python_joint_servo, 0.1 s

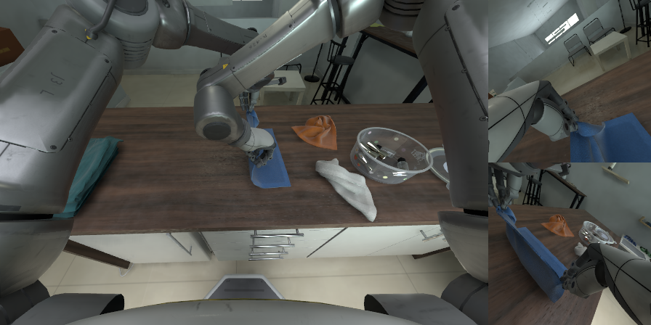R joints 121 29 -105 108 -82 90 -17, 477 -33 1005, 9 3 -100, 39 -92 1, 0, tips 18 48 133, 27 55 136, 5 50 135, -11 51 131. L joints 114 22 -116 61 -92 57 -96, 772 -23 1007, 10 3 -99, -96 -27 -10, 0, tips 17 -40 134, 25 -51 135, 6 -52 136, -11 -51 132. Torso joints 683. Base. Head 0 49. Camera 135 0 1379, 66 0 -75, 0 -100 0
right.servo_j([2.108, 0.501, -1.841, 1.888, -1.426, 1.566, -0.295])
right.gripper.move(0.000)
right.move_thumb(0.018, 0.048, 0.133)
right.move_index(0.027, 0.055, 0.136)
right.move_middle(0.005, 0.050, 0.135)
right.move_ring(-0.011, 0.051, 0.131)
left.servo_j([1.990, 0.383, -2.016, 1.073, -1.611, 0.989, -1.669])
left.gripper.move(0.000)
left.move_thumb(0.017, -0.040, 0.134)
left.move_index(0.025, -0.051, 0.135)
left.move_middle(0.006, -0.052, 0.136)
left.move_ring(-0.011, -0.051, 0.132)
torso.move(0.683)
base.move(0.000, 0.000, 0.000)
head.move(0.001, 0.849)

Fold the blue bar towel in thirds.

right.servo_j([2.087, 0.451, -1.836, 1.860, -1.441, 1.553, -0.281])
right.move_thumb(0.023, 0.085, 0.112)
right.move_index(0.018, 0.029, 0.122)
right.move_middle(0.005, 0.039, 0.128)
right.move_ring(-0.011, 0.052, 0.131)
left.servo_j([1.976, 0.408, -2.035, 1.114, -1.640, 0.963, -1.639])
left.move_thumb(0.022, -0.079, 0.113)
left.move_index(0.018, -0.029, 0.123)
left.move_middle(0.005, -0.038, 0.128)
left.move_ring(-0.011, -0.052, 0.132)
head.move(0.002, 0.849)
